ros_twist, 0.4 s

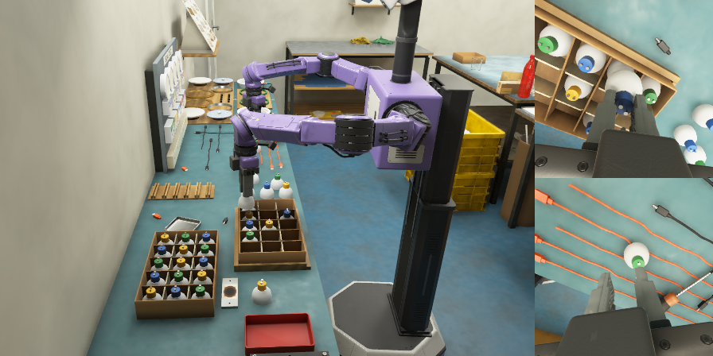R 552 -331 142, 0 0 -100, 71 -71 0, 27. L 533 269 137, 0 0 -100, 41 -91 0, 21. Base. Camera 422 1488 778, 4 -90 -44, -100 -4 1

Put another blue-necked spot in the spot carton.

right_twist: {linear: {x: 0.000, y: 0.000, z: 0.000}, angular: {x: 0.00, y: 0.00, z: 0.00}}
right_gripper: {position: 0.027}
left_twist: {linear: {x: -0.035, y: 0.218, z: -0.005}, angular: {x: 0.00, y: 0.00, z: 0.64}}
left_gripper: {position: 0.017}
cmd_vel: {linear: {x: 0.000, y: 0.000}, angular: {z: 0.000}}
